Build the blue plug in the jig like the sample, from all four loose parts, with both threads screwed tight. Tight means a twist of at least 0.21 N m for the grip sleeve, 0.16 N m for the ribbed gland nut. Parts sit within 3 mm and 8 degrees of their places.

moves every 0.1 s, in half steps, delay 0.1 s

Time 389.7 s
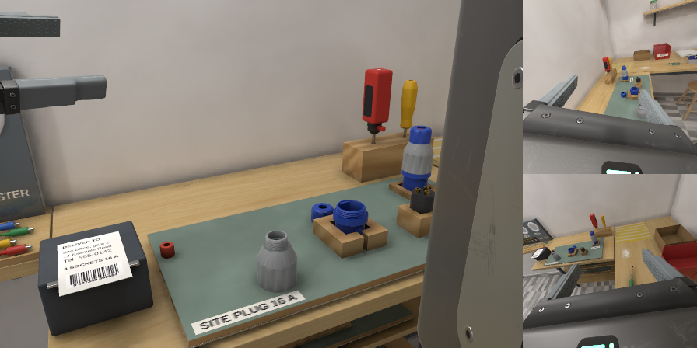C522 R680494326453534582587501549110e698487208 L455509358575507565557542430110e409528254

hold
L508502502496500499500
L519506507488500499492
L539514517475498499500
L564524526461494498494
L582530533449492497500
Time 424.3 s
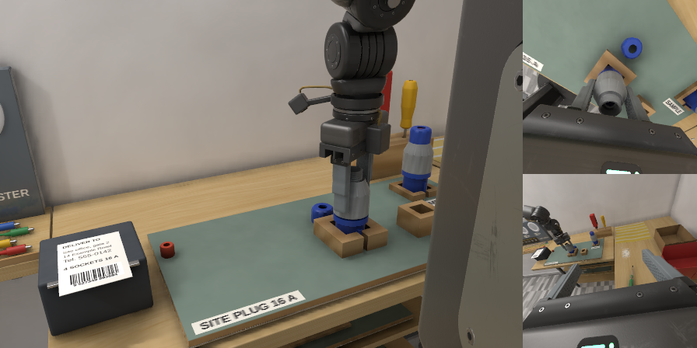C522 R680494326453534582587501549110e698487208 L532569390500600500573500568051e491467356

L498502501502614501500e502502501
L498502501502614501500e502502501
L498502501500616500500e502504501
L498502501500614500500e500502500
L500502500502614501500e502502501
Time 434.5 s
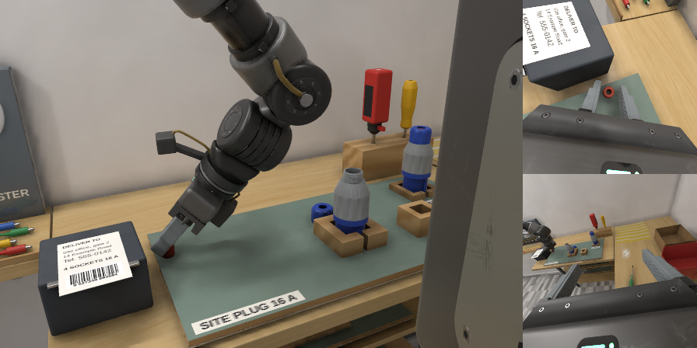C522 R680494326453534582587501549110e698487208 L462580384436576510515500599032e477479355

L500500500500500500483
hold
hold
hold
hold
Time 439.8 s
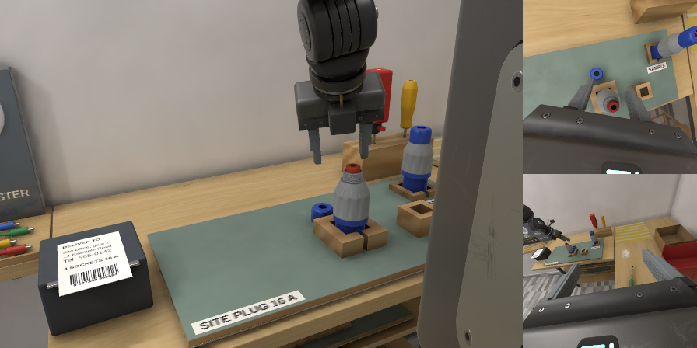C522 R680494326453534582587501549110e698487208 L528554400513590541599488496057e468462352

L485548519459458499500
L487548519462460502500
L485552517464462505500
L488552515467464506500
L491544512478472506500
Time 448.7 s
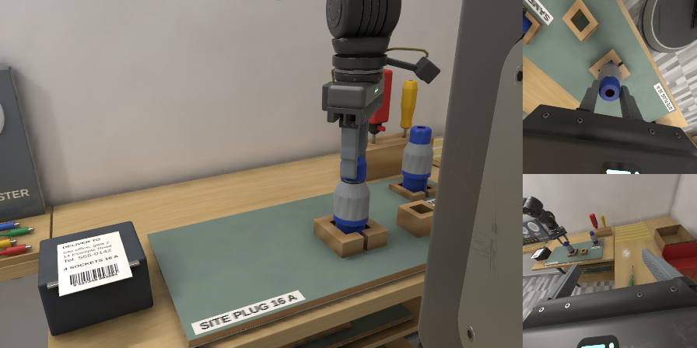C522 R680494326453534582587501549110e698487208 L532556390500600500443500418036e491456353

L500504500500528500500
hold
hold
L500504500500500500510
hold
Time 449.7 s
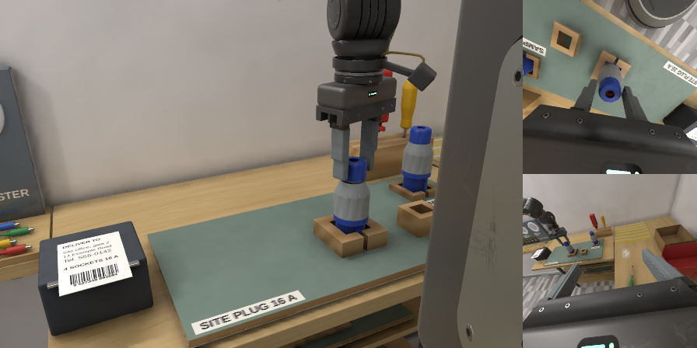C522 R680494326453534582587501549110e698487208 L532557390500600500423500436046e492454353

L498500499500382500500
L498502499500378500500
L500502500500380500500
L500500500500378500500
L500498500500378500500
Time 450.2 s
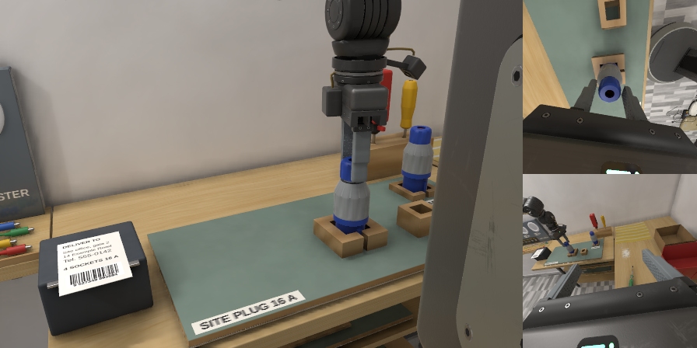C522 R680494326453534582587501549110e698487208 L532557390500600500518500402046e488461354

L500500500500380500500
L499500502500378500500e495520503
L498502499500380500500e498510501
L501500498500380500500e500500500
L501500498500380500500e504494499
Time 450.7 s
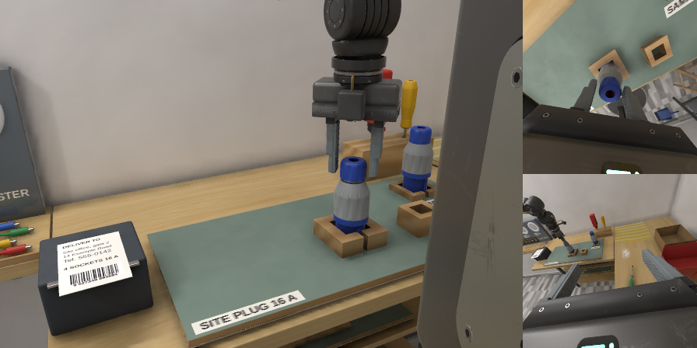C522 R680494326453534582587501549110e698487208 L532557390500600500596500470046e486467355

L500500500500378500500e504494499
L500500500500378500500e500500500
L500498500500380500500e502502501
L498500499500378500500e502500501
L498500499500378500500e500500500
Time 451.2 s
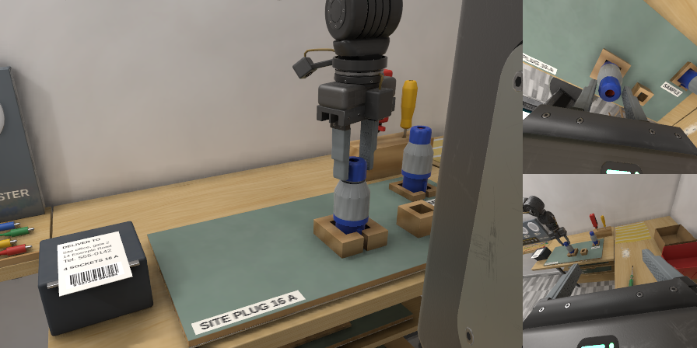C522 R680494326453534582587501549110e698487208 L532557390500600500570500572046e486466355

L500500500500378500500e500500500
L500500500500380500500e500500500
L500500500500378500500e500502500
L500500500500380500500e500502500
L498500499500380500500e498498499
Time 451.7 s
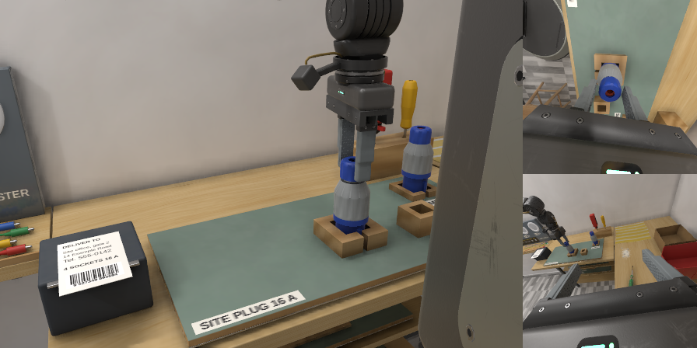C522 R680494326453534582587501549110e698487208 L532557390500600500468500595046e486466355

L500498500501378498500e500498500
L500500500501380498500e498498499
L500500500498378499500
L500500500498386499482e499514502
L500502500500426500500
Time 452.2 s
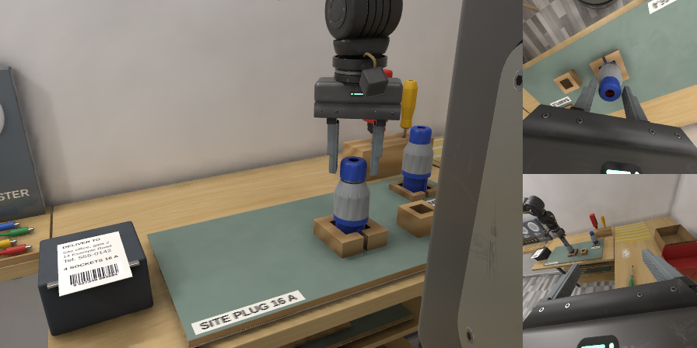C522 R680494326453534582587501549110e698487208 L532556390500600500401500515046e486467355

L498500499
L500498500500496500500
L500498500500508500500
L500500500500546500500
L500500500500588500500
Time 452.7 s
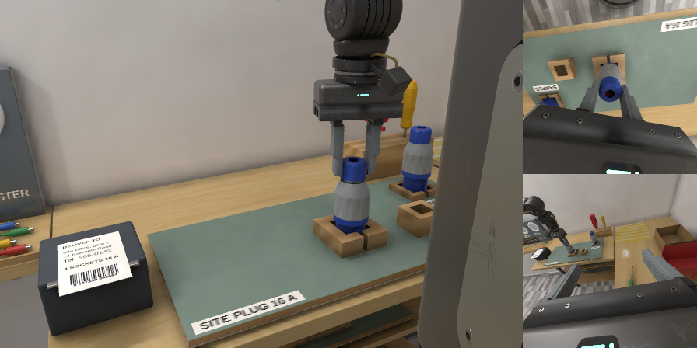C522 R680494326453534582587501549110e698487208 L532557390500600500400500498036e486468356

L500500500500610500500e507472496
L500500500500614500500
L498500499500614500500
L498500499500614500500
L500500500500614500500e510472494
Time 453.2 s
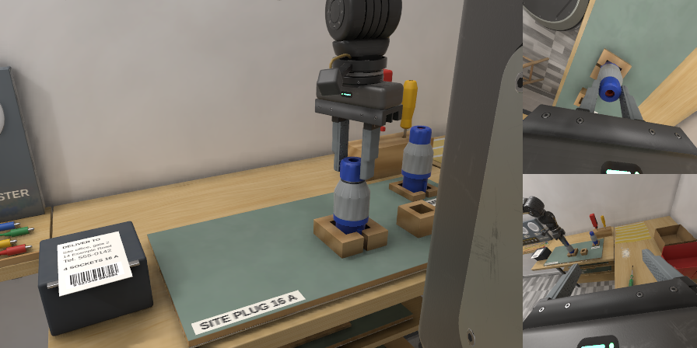C522 R680494326453534582587501549110e698487208 L532557390500600500443500582036e488463355

L500500500500614500500
L500500500500612500500
L498500499500614500500e505490497
L498500499502614501500e498498499
L498500499500614500500e496504501
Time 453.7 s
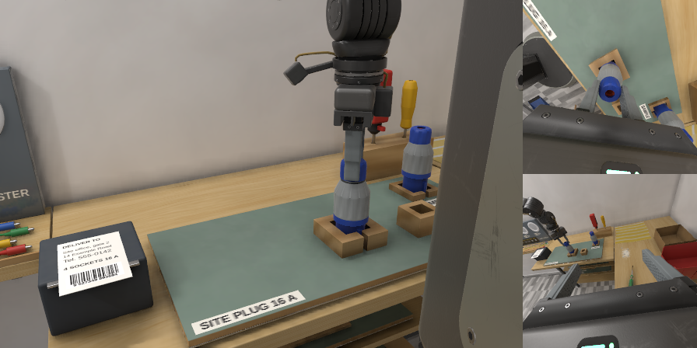C522 R680494326453534582587501549110e698487208 L532557390500600500541500591036e491457354

L500500500500614500500
L500500500500616500500e502496499
L500500500502616501500e498504501
L500500500500616500500e496504501
L500500500500614500500e500500500
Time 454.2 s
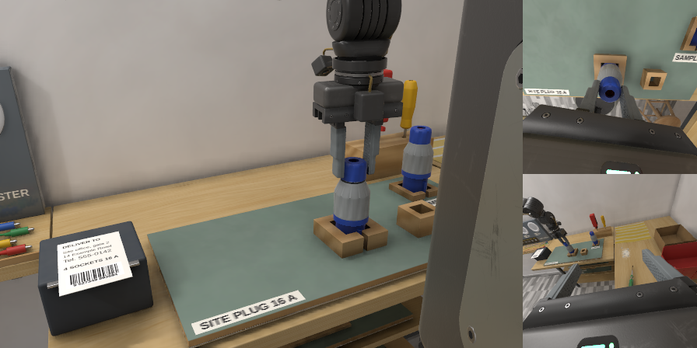C522 R680494326453534582587501549110e698487208 L532557390500600500599500511036e490457354

L500500500500614500500e498502499
L500500500500614500500
L500500500500614500500e500500500
L500500500500612500500e498504501
L498500499500612500500e498498499
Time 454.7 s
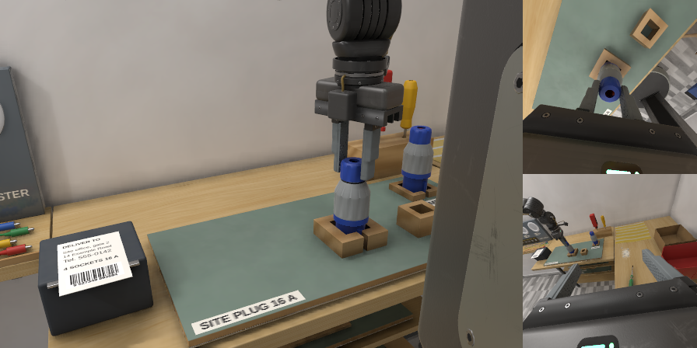C522 R680494326453534582587501549110e698487208 L532557390500600500561500420036e491457354

L500500500500614500500e498498499
L500500500500616500500e500500500
L500500500500614500500e500500500
L500500500500612500500e498500499
L500500500500604500500
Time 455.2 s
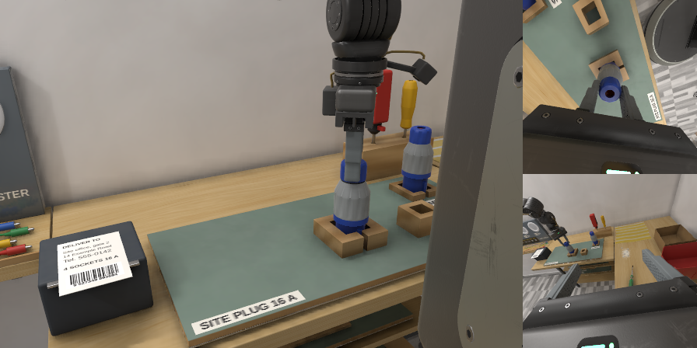C522 R680494326453534582587501549110e698487208 L532557390500600500463500407036e491457354

L500500500500586500500
L500498500500556500500
L500498500500528500510
hold
hold
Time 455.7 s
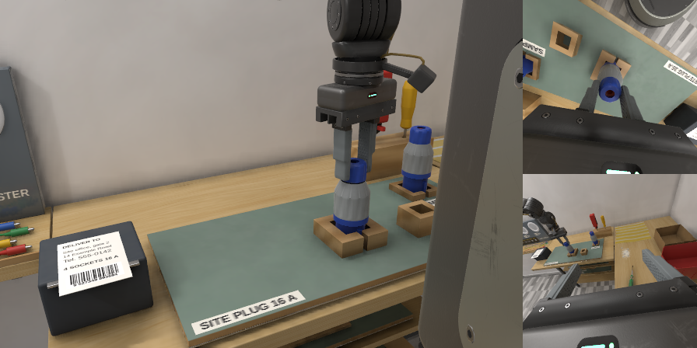C522 R680494326453534582587501549110e698487208 L532557390500600500420500440044e492455353

L498500499500500500500
hold
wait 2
L500500500500450500500
L500500500500402500500
L500500500500380500500
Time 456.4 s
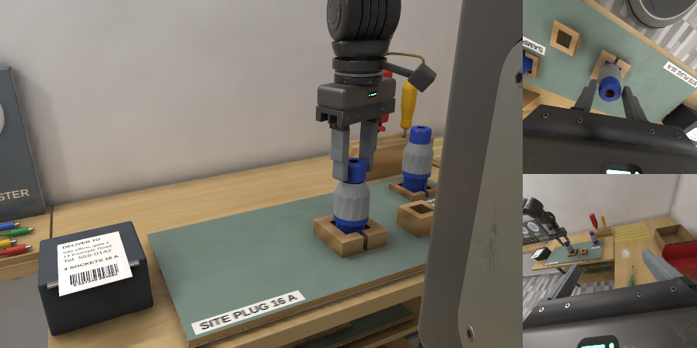C522 R680494326453534582587501549110e698487208 L532557390500600500428500431046e491456353

L500500500500380500500
L500500500500378500500
L500500500500378500500
L498500499500380500500
L498500499500380500500
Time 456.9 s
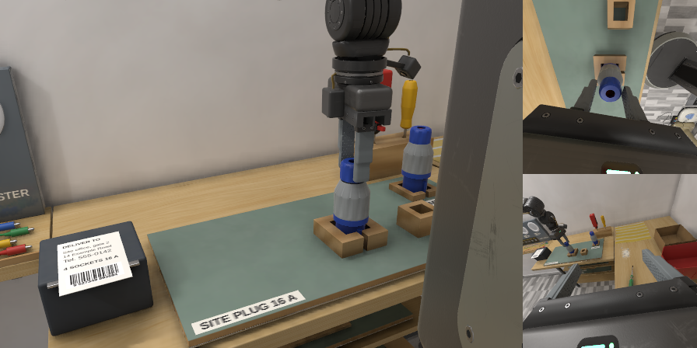C522 R680494326453534582587501549110e698487208 L532557390500600500528500404046e487464355

L500502500500378500500e496510501
L500500500500378500500e500502500
L501500498500378500500e500500500
L501500498500380500500e500498500
L500500500500378500500e502500501
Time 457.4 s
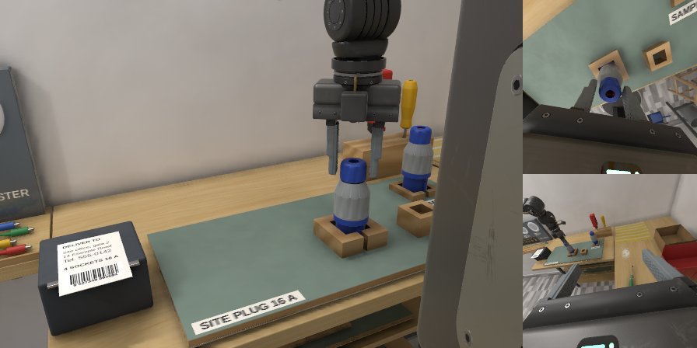C522 R680494326453534582587501549110e698487208 L532557390500600500598500481046e486467355

L500500500500378500500e500500500
L500500500500376500500e502502501
L500500500500380500500e500502500
L500500500500380500500e504494499
L498500499500380500500e500500500
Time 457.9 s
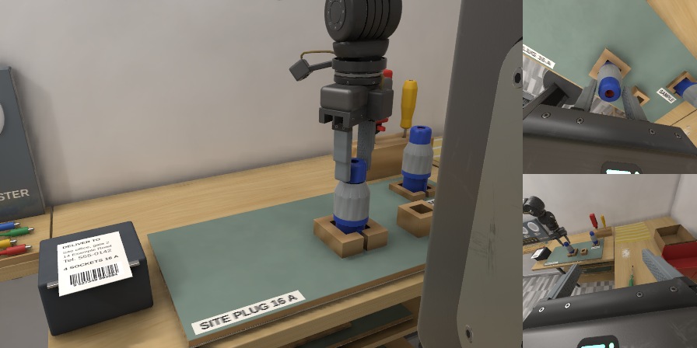C522 R680494326453534582587501549110e698487208 L532557390500600500561500579046e486467355

L500498500500378500500e500500500
L498500499500378500500e500500500
L500500500500380500500e498500499
L500500500500378500500e500500500
L500500500498378499500e500500500
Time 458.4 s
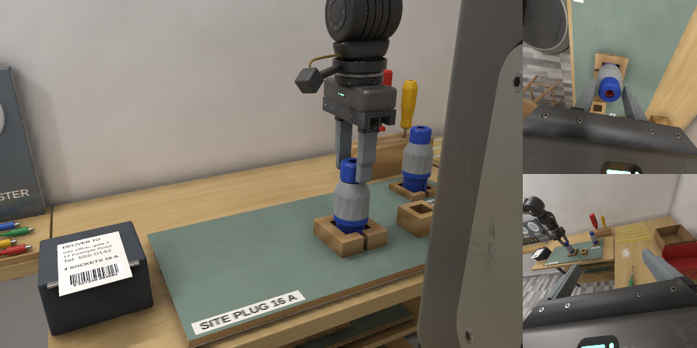C522 R680494326453534582587501549110e698487208 L532557390500600500457499590046e486467355

L501500498500378500500e500500500
L499500498500378500500
L500500500501388498483
L499500502501428498500e496510501
L500500500500472500500
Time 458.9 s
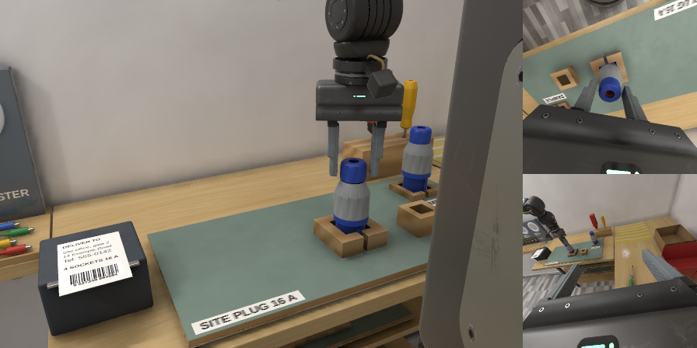C522 R680494326453534582587501549110e698487208 L532557390500600500400500505043e485469356

hold
L500500500500508500500
L500500500500546500492
L498500499500588500500
L498500499500612500500
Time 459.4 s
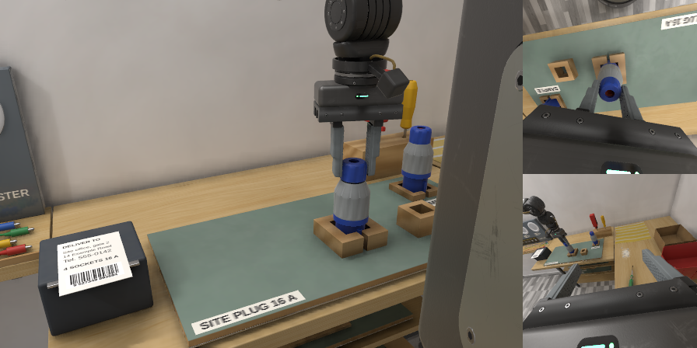C522 R680494326453534582587501549110e698487208 L532557390500600500400500504036e485469356

L500500500499614502500
L500500500499614502500e516470496
L500500500500614500500
L498500499500616500500
L500500500502614501500e514470494
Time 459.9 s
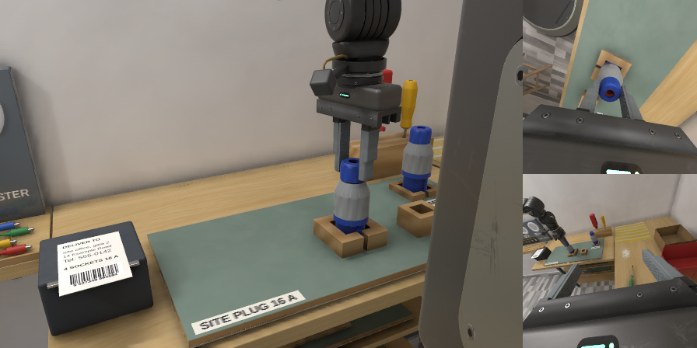C522 R680494326453534582587501549110e698487208 L532557390500600500452501588036e488462355

L500500500502614501500
L500500500502612501500e507488498
L500500500500616500500e500500500
L500500500500614500500e500500500
L500500500500614500500e500500500
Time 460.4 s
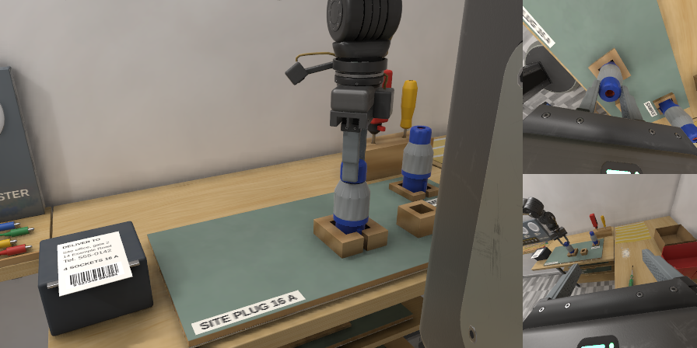C522 R680494326453534582587501549110e698487208 L532557390500600500550500587036e490458354

L500500500500614500500e498500499
L500500500500616500500e498500499
L500500500500614500500e498500499
L500500500500612500500e498500499
L500500500501614498500e498498499
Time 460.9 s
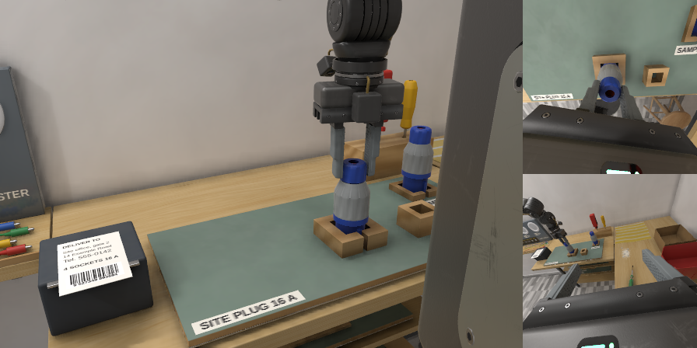C522 R680494326453534582587501549110e698487208 L532557390499600500600501501036e491458354

L500500500501614498500e498496499
L500500500500614500500e498498499
L500500500500614500500e498504501
L500500500500612500500e496504501
L500500500500614500500e498500499
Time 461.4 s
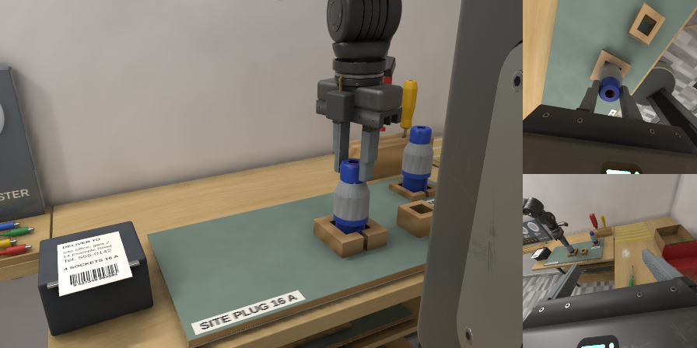C522 R680494326453534582587501549110e698487208 L532557390500600500552500415036e490458354

L500500500500616500500e500500500
L500500500500614500500e500500500
L500500500500610500500
L500500500500602500500
L500500500500586500500
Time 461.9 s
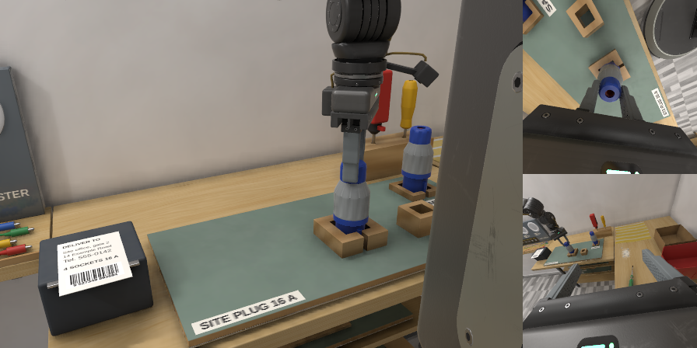C522 R680494326453534582587501549110e698487208 L532557390500600500454500411036e491457354

L500500500500558500500
L500500500500528500510
hold
hold
hold
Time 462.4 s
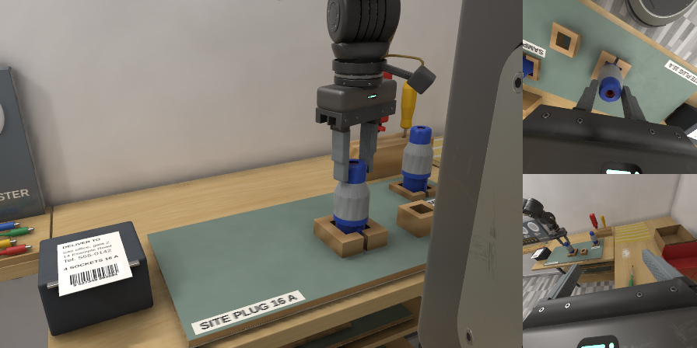C522 R680494326453534582587501549110e698487208 L532557390500600500420500440046e493454353

L498500499500492500500
L498500499500454500500
L500500500500410500500
L500500500500388500500
L500500500500382500500
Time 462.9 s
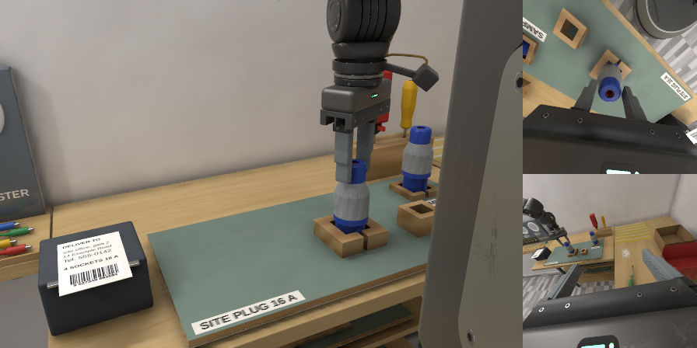C522 R680494326453534582587501549110e698487208 L532557390500600500442500418046e491456353

L498500499500382500500
L500500500500382500500
L500500500500384500500
L500500500500384500500
L498500499500384500500
